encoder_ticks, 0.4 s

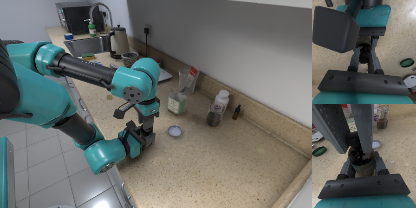R joints 0 36 129 -4 -65 161, 652 -257 48, 98 11 -14, 11 -99 0, 47. L joints -44 67 49 -14 79 -136, 647 -258 113, 0 0 -100, 8 100 0, 24. Camera 421 -617 518, 48 64 -61, 81 -59 2
2050,2462,3517,2007,1303,3877,47,1548,2813,2603,1884,2944,503,24

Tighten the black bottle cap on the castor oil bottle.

2049,2462,3517,2007,1303,3877,37,1548,2813,2603,1884,2944,503,0
